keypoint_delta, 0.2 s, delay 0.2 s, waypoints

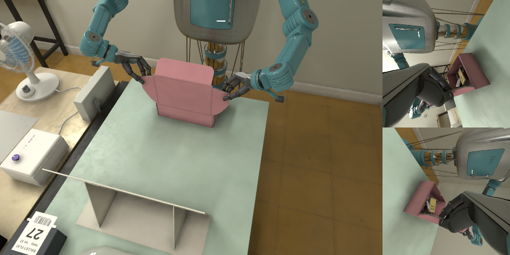R -203 665 785, 49 70 -52, 71 3 70, 0, tips 15 39 124, 23 50 124, 4 56 125. L 107 666 687, -70 70 -14, 17 -3 -98, 0, tips 14 -38 123, 19 -50 123, 4 -54 125. Base. Camera 850, -2 78 63, 100 3 0

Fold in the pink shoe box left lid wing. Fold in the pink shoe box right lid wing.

R502500504496499497497499497t503526488i496487494m501490495 L500499505502501496501501496t504476490i500513493m501511494 B500500500
